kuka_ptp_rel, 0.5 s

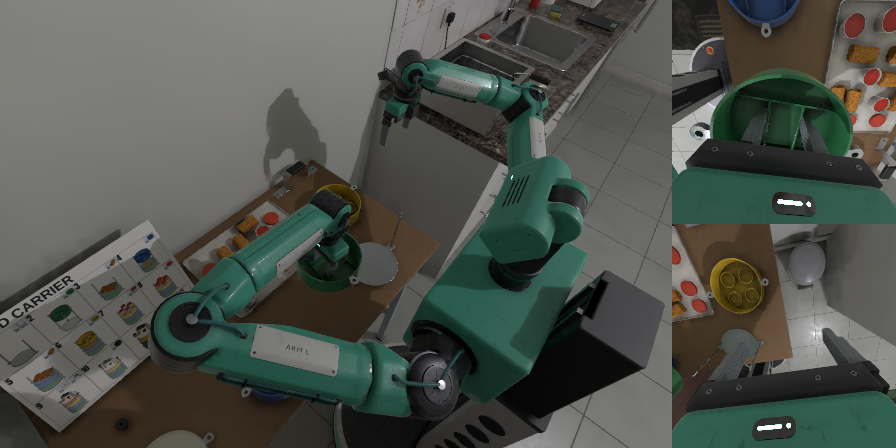R joints 114 61 -92 106 -73 104 -132, 524 -338 310, 0 0 -100, 0 -100 0, 110. L joints 115 37 -102 128 -73 81 -12, 411 108 207, 0 0 -100, 99 -17 0, 48. Torso joints 576. Base. Camera 93 538 1034, 36 -52 -78, -76 -65 8

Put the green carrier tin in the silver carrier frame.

R: PTP_REL {A1 0.04, A2 0.00, A3 0.02, A4 0.10, A5 0.02, A6 0.01, A7 0.09}
L: PTP_REL {A1 -2.45, A2 -15.28, A3 6.67, A4 -11.04, A5 2.27, A6 2.88, A7 -31.91}
L: GRIP(38.4)
